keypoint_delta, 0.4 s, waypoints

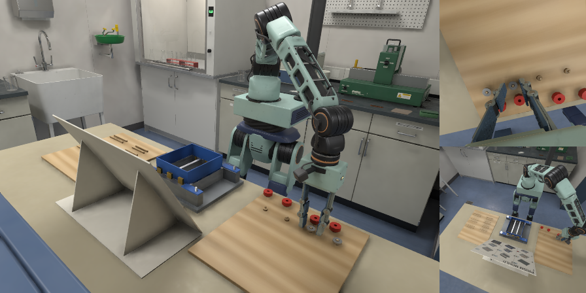R 259 482 626, 0 100 0, -77 0 64, 36. Base. Camera 521, 1 40 92, 100 -3 0

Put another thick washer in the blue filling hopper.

R500499501472501521527501475 B500500500
